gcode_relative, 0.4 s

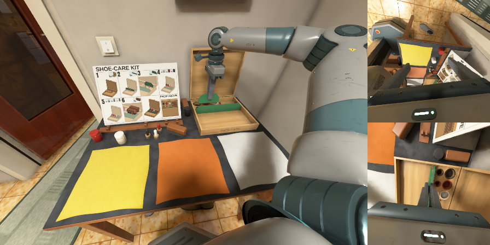R 594 -413 130, 0 0 -100, 95 -30 0, 5. L 566 337 282, 0 -50 -87, 100 1 0, 128. Head -26 41. Camera 130 -36 459, 67 -33 -66, -43 -90 0

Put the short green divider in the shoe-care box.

T1 G91 G1 X-4.4 Y-77.8 Z-0.9 A0.0 B0.0 C0.0 S0.0
